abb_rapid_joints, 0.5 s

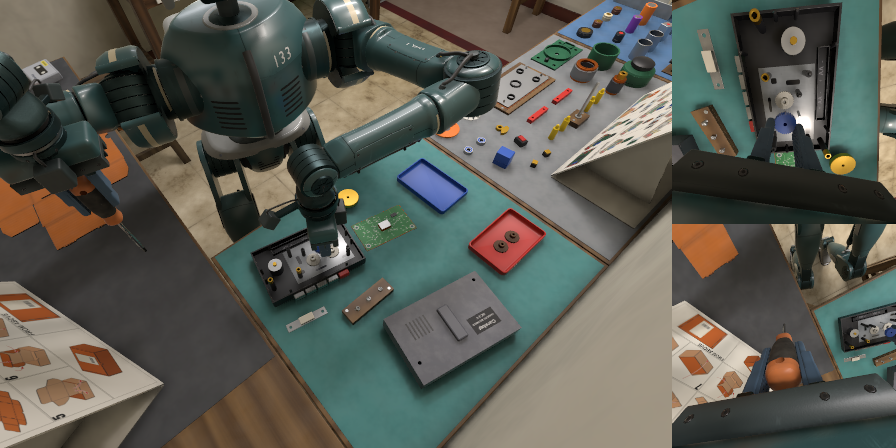R joints 133 70 -91 121 -54 116 -123, 291 -295 250, -3 0 -100, -3 100 0, 32. L joints 100 19 -96 105 -81 86 -18, 390 17 60, 0 0 -100, -97 23 0, 25. Torso joints 264. Base. Camera 756 -77 676, -53 18 -83, 39 92 -5
T_ROB_R: MoveAbsJ [132.5,70.1,-91.2,120.7,-54.0,115.5,-122.7], vmax, fine, tool0;
T_ROB_R: g_MoveTo 31.5;
T_ROB_L: MoveAbsJ [100.1,19.4,-95.7,105.3,-81.3,85.6,-18.2], vmax, fine, tool0;
T_ROB_L: g_MoveTo 25.0;
Set_torso [264.2];
Set_base [0.0,0.0,0.0];

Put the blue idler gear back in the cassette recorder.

T_ROB_R: g_MoveTo 0.5;
T_ROB_L: MoveAbsJ [98.5,19.3,-97.0,105.7,-83.4,84.0,-17.9], vmax, fine, tool0;
T_ROB_L: g_MoveTo 0.0;
Set_base [-0.2,0.0,0.0];
